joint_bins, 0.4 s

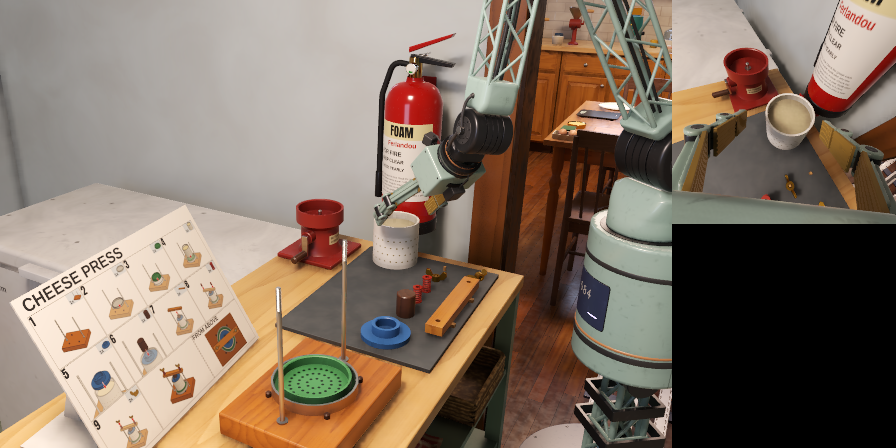R joints -13 29 143 -89 44 -12, 566 -116 1031, 25 -66 -71, -94 -35 0, 133. Torso joints 155. Base. Camera 938 1283 1582, -14 -92 -38, -99 15 1

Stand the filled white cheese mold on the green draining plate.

136 128 131 118 127 133 192 128 128 128 128
